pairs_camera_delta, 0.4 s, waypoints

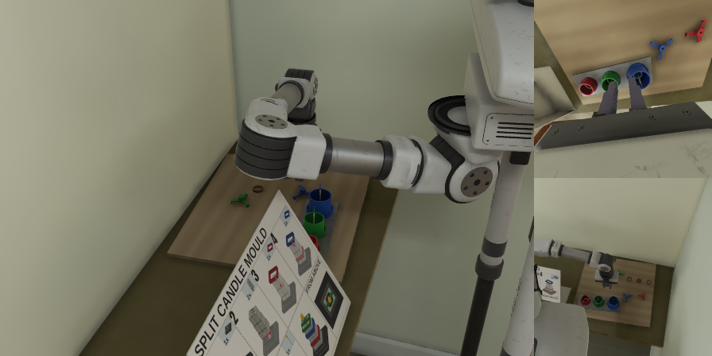R 78 -13 1486, 4 82 56, 24 -56 80, 20. Base. Camera 988, -4 -82 -57

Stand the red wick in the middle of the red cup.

position x=-61 y=-49 z=+125 rotation rx=+0.1 ry=-0.1 rz=+0.0 | base forward=+0 left=+0 turn_left=+0.0
